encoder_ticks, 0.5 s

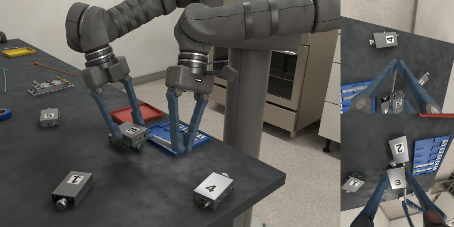R joints 55 45 -46 96 -138 116 121, 555 -233 83, 3 33 -94, -87 47 14, 49. L joints 89 4 -97 81 -142 92 109, 622 -80 91, 43 -1 -90, 74 -57 36, 2. Camera 1195 77 437, -87 -28 -41, -30 95 -1
2675,2565,1521,3137,482,3372,3421,49,3066,2093,940,2964,432,3095,3289,2

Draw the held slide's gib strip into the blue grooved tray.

2782,2712,1370,3085,574,3394,2781,39,3101,1994,905,2902,614,3044,2763,0
